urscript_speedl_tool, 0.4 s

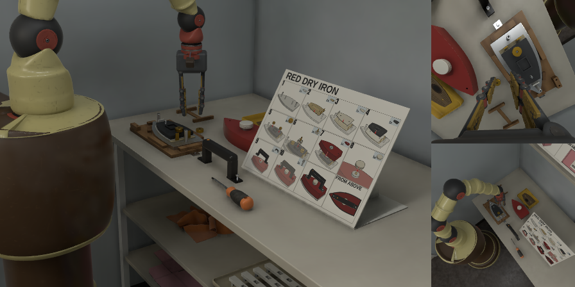R -68 605 1824, 0 100 0, -100 0 -2, 36. Base. Camera 701, 0 37 93, 100 -1 0

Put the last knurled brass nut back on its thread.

speedl(in_tool([-0.034, -0.023, 0.013, 0.00, -0.01, -1.99]), a=5)
rq_move(185)
set_base([0.000, 0.000, 0.000])
